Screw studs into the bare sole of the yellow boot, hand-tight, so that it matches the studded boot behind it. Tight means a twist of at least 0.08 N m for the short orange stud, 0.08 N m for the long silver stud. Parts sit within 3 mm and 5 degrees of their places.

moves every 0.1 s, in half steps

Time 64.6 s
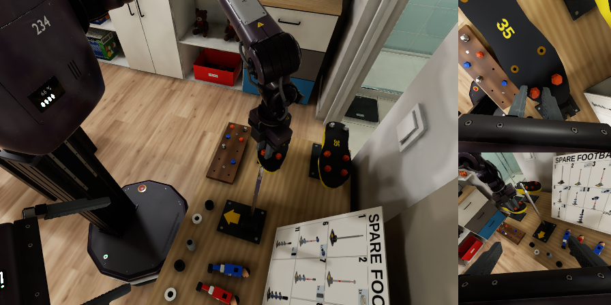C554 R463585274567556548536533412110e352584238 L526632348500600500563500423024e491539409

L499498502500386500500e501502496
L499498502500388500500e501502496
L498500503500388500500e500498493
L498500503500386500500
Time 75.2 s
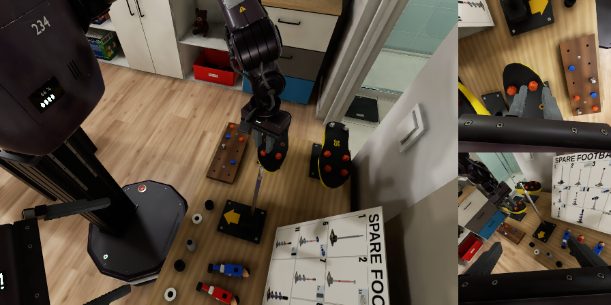C554 R463585274567556548536533412110e352584238 L526627350512599494417513554024e487526413

L479464558474396484500
L471476577473396486500
L467488586472396491500e461516605
L466500591472396495500e458522595
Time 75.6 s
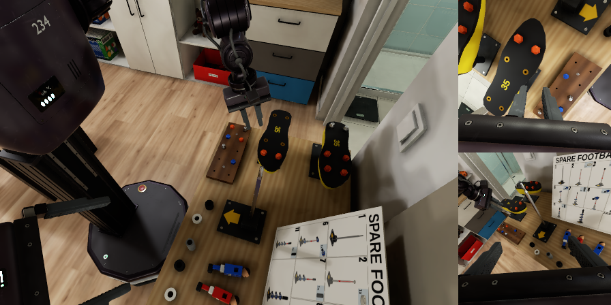C554 R462585274567556548536533412110e352584238 L519622367528595489407525474024e480529438

L468518588473398501500e461532580
L470538579473400508500e468538560
L477562562475398514500
L484580540476398520500
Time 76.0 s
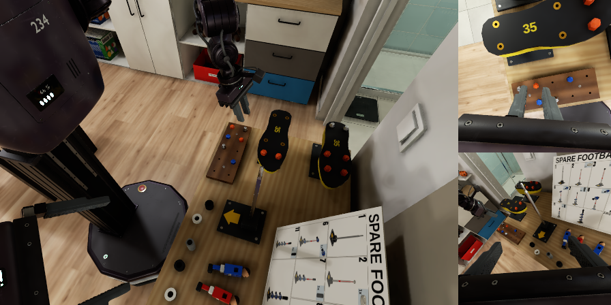C554 R462585274567556548536532412110e352583238 L514633382528596493453508412024e473537452

L493588520478396524500
L498588506483396527500
L497576500488398528500e536532455
L497560500492400526500
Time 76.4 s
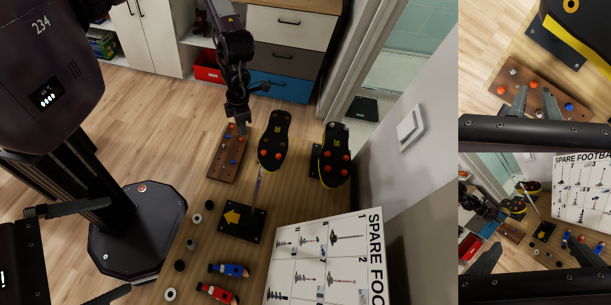C554 R463585274567556548536533412110e352584238 L513652384511599498530495405024e479546446

L497538500497414522500
L497524500500436517500
L497512500500466510500
L497502500500490503500
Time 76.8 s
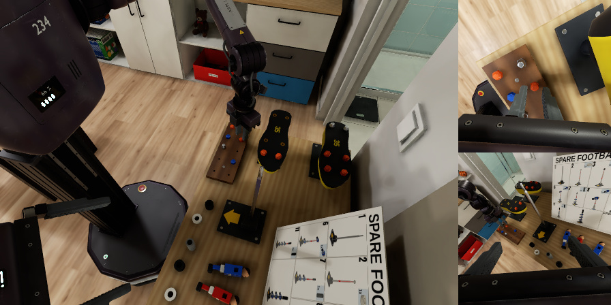C554 R463585274567556548536532412110e352584238 L513657384500600500566500425024e483551441

hold
hold
hold
hold
L499508502500498500500
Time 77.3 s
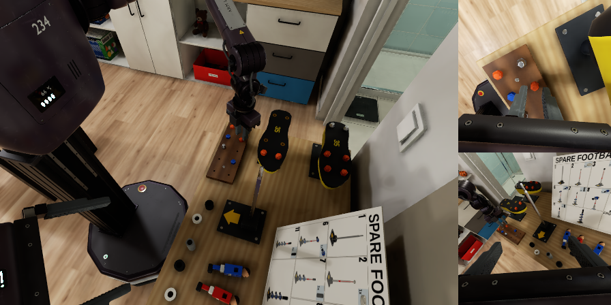C554 R463585274567556548536533412110e352584238 L513657384500600500566500425024e483551441

L499516502500496500500
L499520502500496500500
L499522502498496499500
L499518502
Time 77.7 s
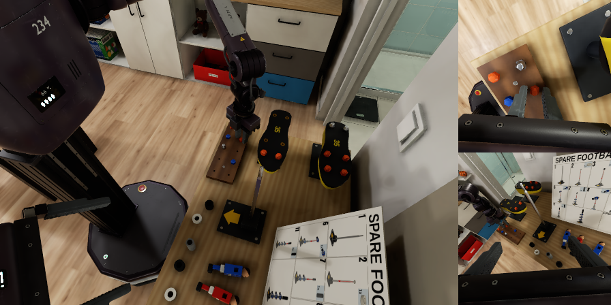C554 R463585274567556548536533412110e352584238 L513662384500600500568500427024e483554440

L499512502
hold
hold
L497498500500500500485
hold
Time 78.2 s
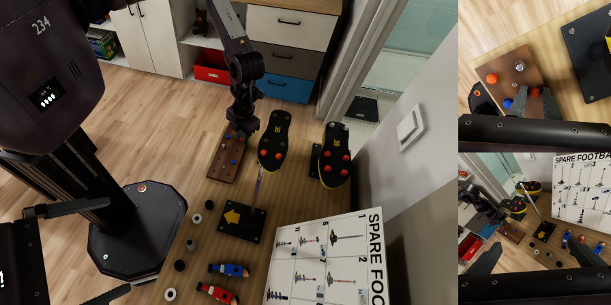C554 R463585274567556548536532412110e352584238 L513663384500600500568499427024e483555440

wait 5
L499500502500500500494
hold
hold
hold
hold
L500500500
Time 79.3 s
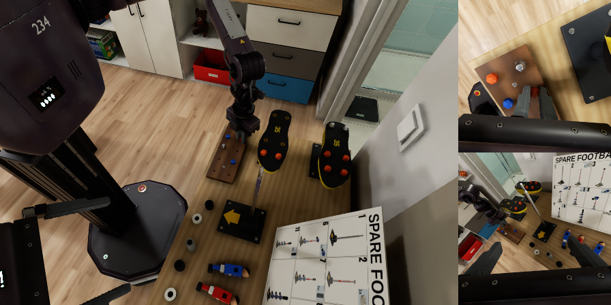C554 R463585274567556548536533412110e352584238 L513663384500600500568500427014e483555440

hold
hold
hold
L497490500497484493500
L497478500496466485500
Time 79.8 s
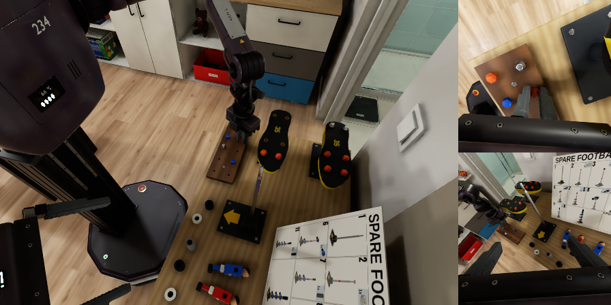C554 R463585274567556548536533412110e352584238 L513662383502600499572498430014e483555441

L499458502492452480500e479488534
L499440502488440479500e474482541
L499422502485436480500e470482543
L499410502484436481500e468480539
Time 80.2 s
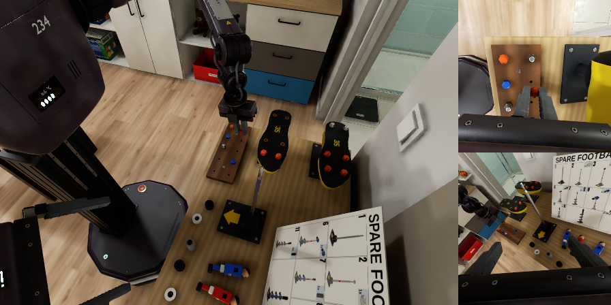C554 R462585274567556548536533412110e352584238 L513649384519598495592480467014e476551450

L503404495480434486500e476478527
L511406488478436490500e485474514
L525414474480436498500e508476489
L540428460479436505500e529476462
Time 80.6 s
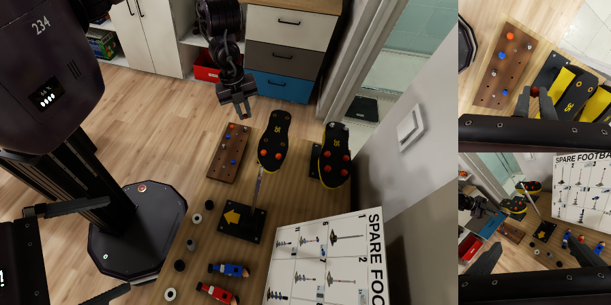C554 R462585274567556548536533412110e352584238 L516629381530595493594472519014e473546454

L556454444480436511500
L563476434483438517500e554478416
L566490434487436522500e553468400
L565498435490436525500e547462384
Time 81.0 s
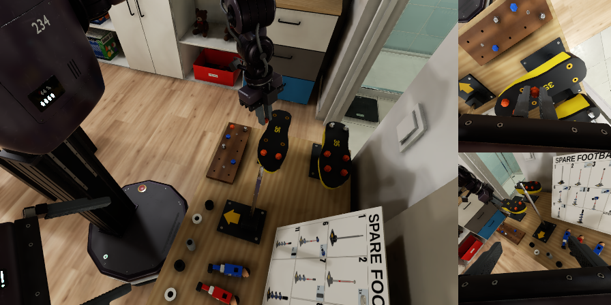C554 R463585274567556548536532412110e352583238 L530622367521598494575488565014e484540436

L553504444496436527500e536466379
L544504458500436524500e525482383
L528508473502446518500e515492401
L514510488502460514500e508502432
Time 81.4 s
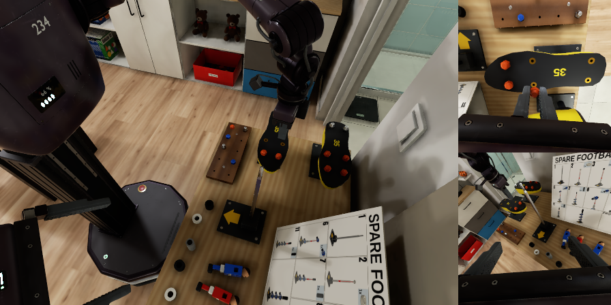C554 R463585274567556548536533412110e352584238 L540624356503600499539500592014e490535412

L507504497503478507500e504506463
hold
hold
hold
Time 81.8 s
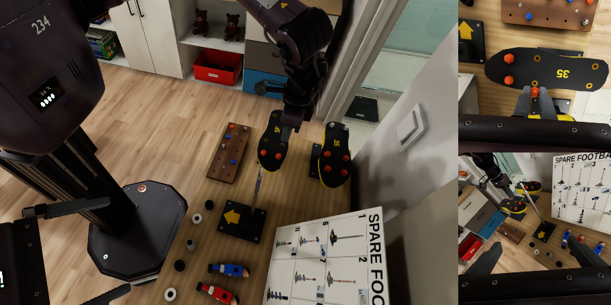C554 R463585274567556548536532412110e352584238 L541624356501600500530500595014e491535408

L498508503
L498518503
L498522503
L498522503
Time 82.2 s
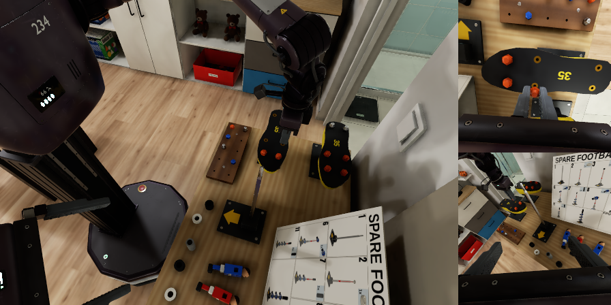C554 R463585274567556548536533412110e352584238 L541628356500600500530500595014e491537407

L498518503
L498514503499500502500
L499510502
L499506502500508500500
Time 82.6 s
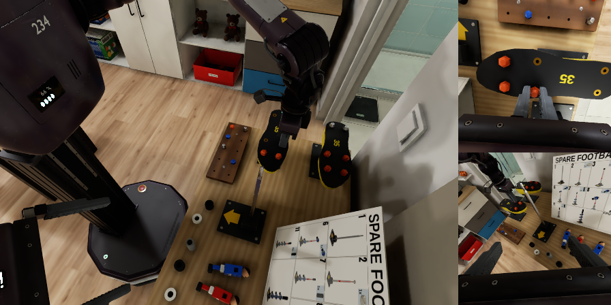C554 R463585274567556548536533412110e352584238 L541631356499600500530500595015e491539407

L499504502498548499500
L499504502498588499500e498482486
L499504502501604498500
L499504502501608498500
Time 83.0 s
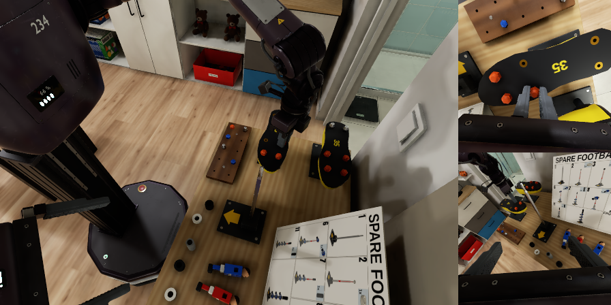C554 R462585274567556548536532412110e352584238 L541631356500600500575500566014e491536405

L499504502500610500500e499498494
L499504502500610500500e501506498
L499504502500610500500e501506498
L499504502500610500500e501508498
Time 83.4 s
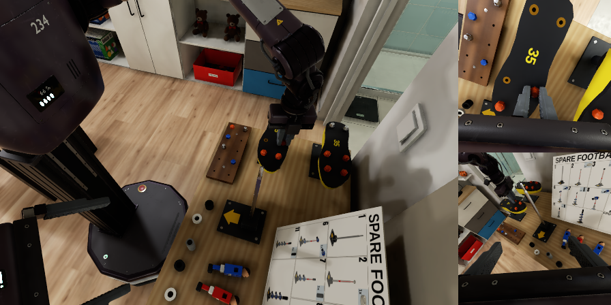C554 R462585274567556548536532412110e352583238 L541631356500600500599500488014e491535405

L499504502498610499500
L499504502498610499500e501504498
L499504502500610500500e501504496
L499504502500610500500e501504496
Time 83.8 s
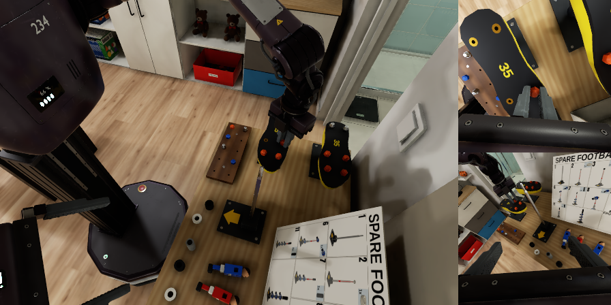C554 R462585274567556548536533412110e352584238 L541632356500600500557500418014e490535405

L499504502500608500500e500504500
L499502502500608500500e501506498
L499502502498610499500e501504498
L499502502498610499500e500498497
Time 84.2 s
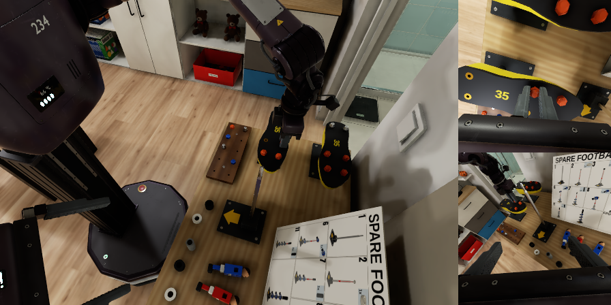C554 R463585274567556548536533412110e352584238 L541632356500600500478500402014e490535405

L499502502500610500500e501504496
L499502502500610500500e501504496
L499500502498610499500e501502498
L499500502498608499500e501504498
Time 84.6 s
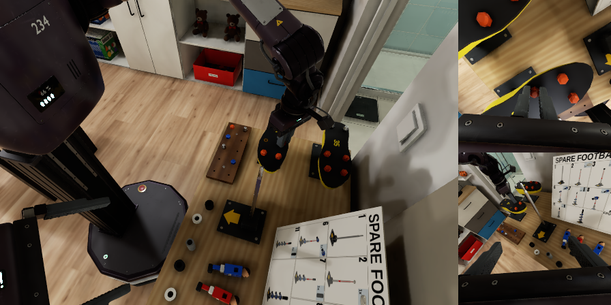C554 R463585274567556548536533412110e352583238 L541632356500600500413500451014e490535405

L499500502500608500500e501508498
L499498502500608500500
L499498502498608499500e500496493
L499496502498608499500
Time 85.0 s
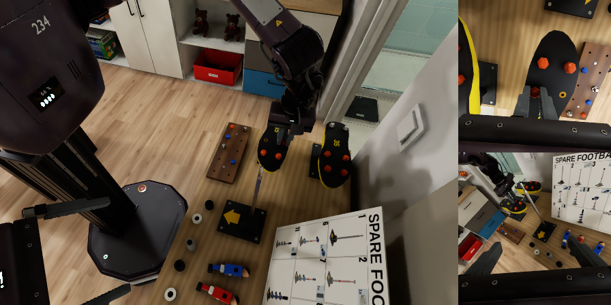C554 R463585274567556548536533412110e352584238 L541632356500600500405500531014e490534405

L499496502500608500500
L499494502500600500500
L499494502498562499500
hold
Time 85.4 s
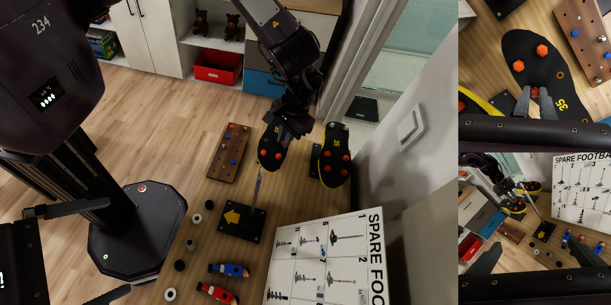C554 R463585274567556548536533412110e352584238 L541632356500600500446500584014e489530403

L499494502500502500500
hold
hold
L499494502498500499510
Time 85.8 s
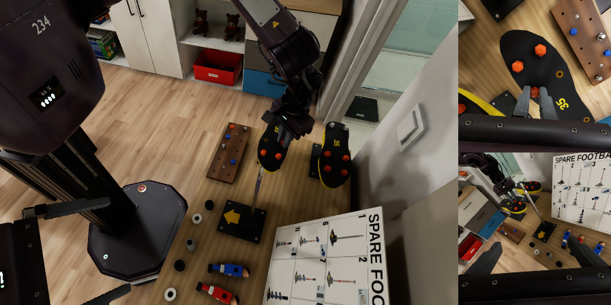C554 R463585274567556548536533412110e352584238 L541632356500600500447500585014e489530403

hold
hold
hold
hold
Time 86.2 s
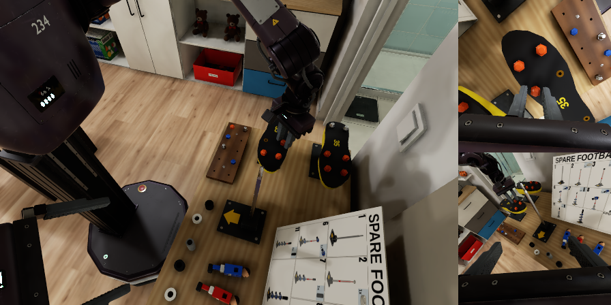C554 R462585274567556548536533412110e352584238 L541631356500600499447501585024e489529403

hold
L498502503500492500500
L498506503500452500500
L498508503500408500500
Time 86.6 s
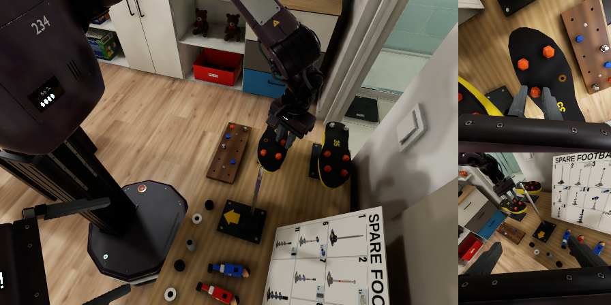C554 R463585274567556548536533412110e352584238 L541632356500600500427501569024e489531404

L498506503500390500500
L498500503500388500500
L498498503500388500500
L498498503500388500500
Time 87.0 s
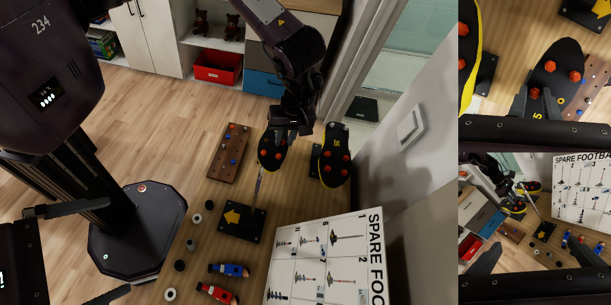C554 R463585274567556548536533412110e352584238 L541632356500600500401500489024e491537406

L498500503500386500500
L499500502499386502500
L499500502500388500500e501512498
L496498502500388500500e500498493
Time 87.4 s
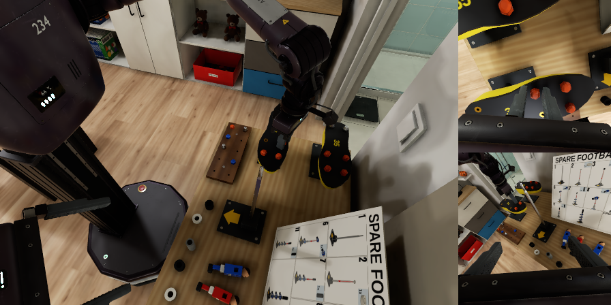C554 R463585274567556548536533412110e352584238 L541632356500600500445500417024e492542407

L497498500500388500500e500500497
L499498502498388499500e501500496
L498498503500388500500e500498493
L498498503500386500500e501504496
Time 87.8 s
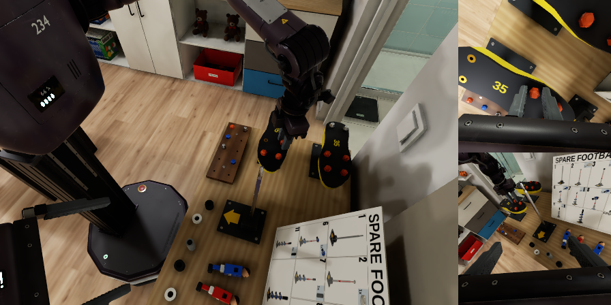C554 R463585274567556548536533412110e352584238 L541632356500600500528500404024e492541407

L499500502500386500500e501504496
L498500503500388500500e500500493
L498498503500388500500e500500497
L497498500500388500500e500502497
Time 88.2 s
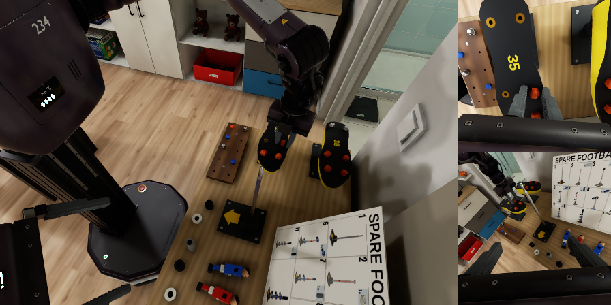C554 R463585274567556548536533412110e352584238 L541632356500600500592500460024e492541408

L499498502500386500500e500500493
L498500503500386500500e501504496
L498498503500388500500e501504496
L498500503499388502500e500500497
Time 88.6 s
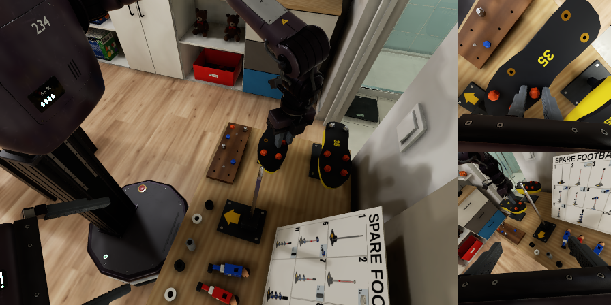C554 R463585274567556548536533412110e352584238 L541632356500600500590500544024e492541407

L499498502498386499500e501500496
L497498500500394500485e501504496
L496498502500436500500
L498500503500480500500
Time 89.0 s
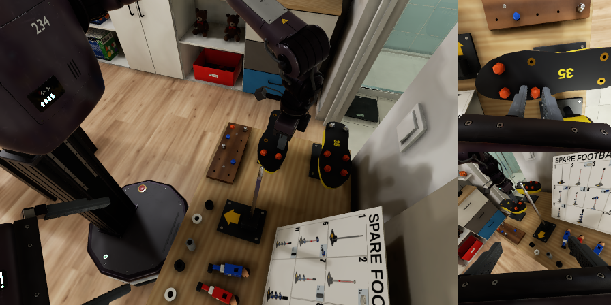C554 R463585274567556548536533412110e352584238 L541632356500600500548500588024e492542408

hold
hold
hold
L499498502500508500500
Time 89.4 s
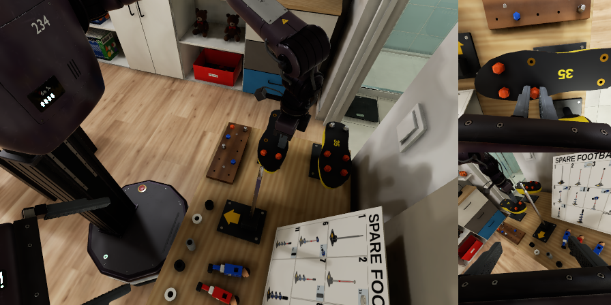C554 R463585274567556548536533412110e352584238 L541632356500600500548500588015e492542408

L499498502500548500494
L499498502498590499500e497478491
L499498502500608500500
L499498502500610500500
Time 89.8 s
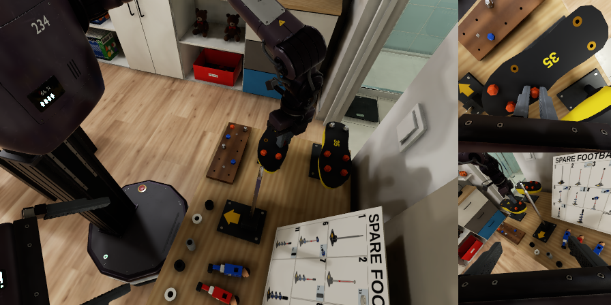C554 R462585274567556548536533412110e352584238 L541632356500600500593500538014e491538406

L499498502500610500500
L499498502500612500500e497488491
L499498502498612499500e500498497
L499498502498610499500e501504498
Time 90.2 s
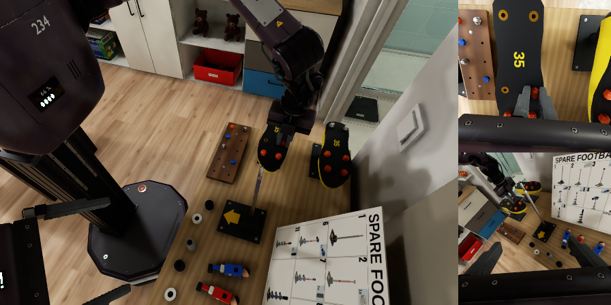C554 R463585274567556548536533412110e352584238 L541632356500600500589500455014e491535405

L499498502500612500500e500502497
L499498502500612497500e501502496
L499498502498612499500e501504498
L499498502500612500500e501506498
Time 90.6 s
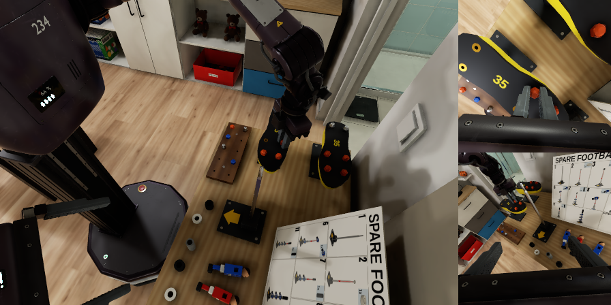C554 R463585274567556548536532412110e352584238 L541632356500600500524500403014e491535405

L499498502500610500500
L499498502500610500500e499498494
L499498502498612499500e502506501
L499498502498612499500e502508501
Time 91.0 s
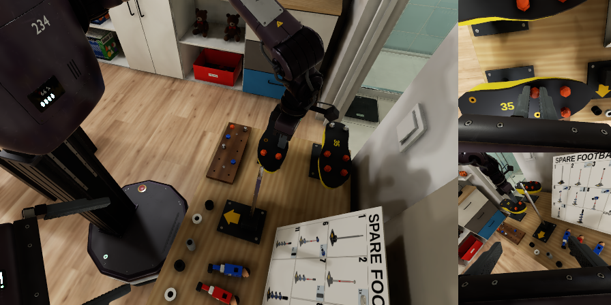C554 R463585274567556548536533412110e352584238 L541632356500600500442500419014e491535405

L499498502498612499500e501502496
L499498502500612500500e501502496
L499498502500612500500e501504496
L499498502498612499500e501500496
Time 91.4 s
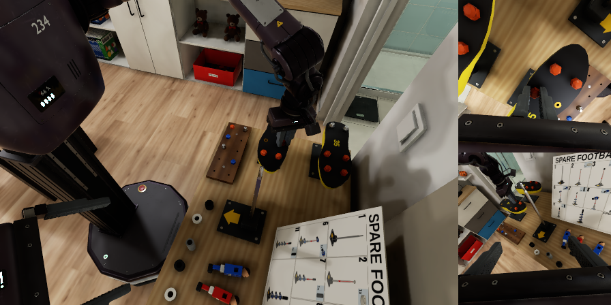C554 R463585274567556548536533412110e352584238 L541632356500600500400500491014e491535405

L499498502500612500500e499498494
L499498502500612500500
L499498502498612499500
L499498502498604499510
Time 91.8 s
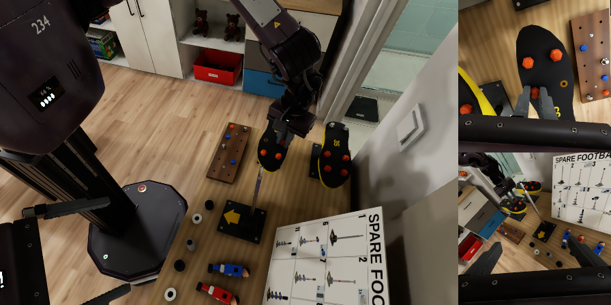C554 R463585274567556548536533412110e352584238 L541632356500600500428500569014e490532404

L499498502500564500500
hold
hold
hold
hold
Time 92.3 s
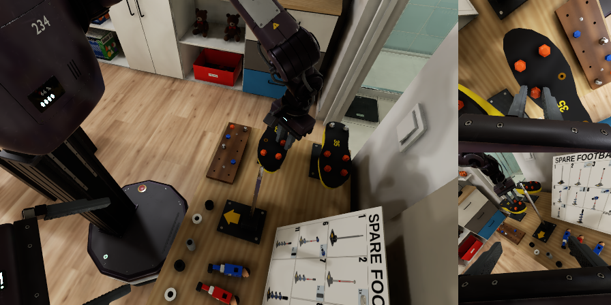C554 R463585274567556548536533412110e352584238 L541632356500600500442500581024e489530402

hold
hold
L497500505
hold
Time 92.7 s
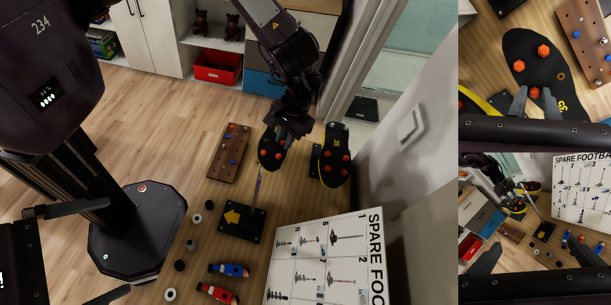C554 R463585274567556548536533412110e352584238 L541632356500600500442500581024e489530403

L498498503
hold
hold
L499498502500452500500
L499498502500404500500
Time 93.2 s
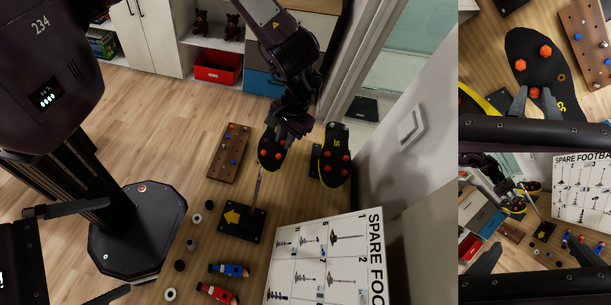C554 R463585274567556548536533412110e352584238 L541632356500600500430500571024e490531403

L498498503500388500500
L498498503500388500500
L498498503500388500500
L499500502500388500500
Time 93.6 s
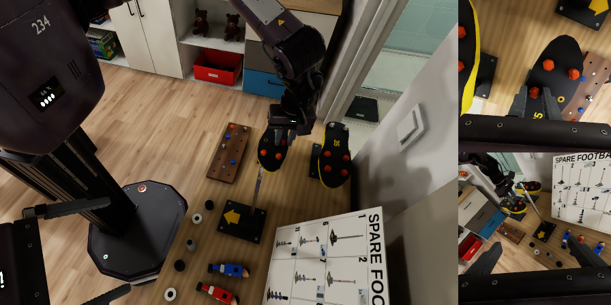C554 R463585274567556548536533412110e352584238 L541632356500600500400500493024e491537406

L499500502500388500500
L496500502500386500500
L498498503500386500500e501508498
L498498503500388500500e499494494
